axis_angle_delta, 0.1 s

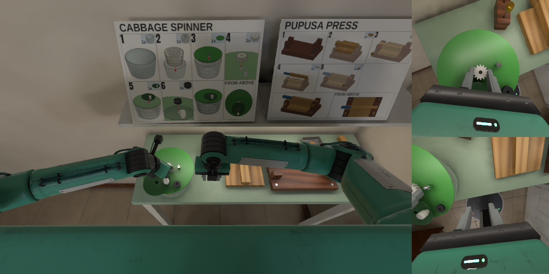R 399 -20 1064, 1 1 -100, -2 -100 -1, 40. L 466 160 1014, 37 -22 -90, -53 -85 -1, 29. Base. Head 0 54. Camera 128 1 1702, 58 0 -82, 0 -100 0

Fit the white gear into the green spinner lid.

right position: 0.0 0.0 0.0
left position: 0.0 0.0 -0.4; rotation: 0.41 0.91 -0.10 0.1; gripper: 0.0
base: 0.0 0.0 0.0
